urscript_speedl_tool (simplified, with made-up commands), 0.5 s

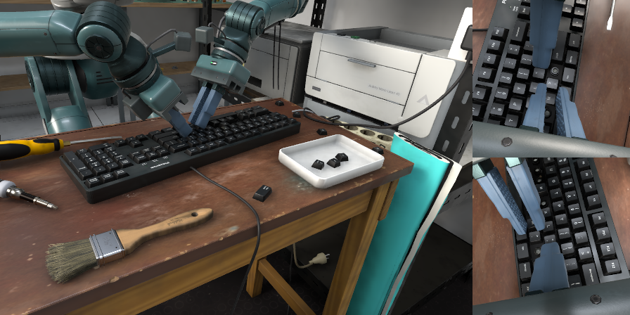R -78 254 552, 45 81 37, 65 -1 -76, 0. L -55 255 598, -38 83 -42, -64 10 76, 14. Base. Camera 289, 3 49 87, 100 -7 0

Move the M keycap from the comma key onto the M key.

right: speedl(in_tool([0.000, 0.002, 0.000, 0.00, 0.00, 0.00]), a=5)
right: rq_move(255)
left: speedl(in_tool([0.001, 0.005, -0.003, 0.03, 0.01, 0.01]), a=5)
left: rq_move(244)
set_base([0.000, 0.000, 0.000])
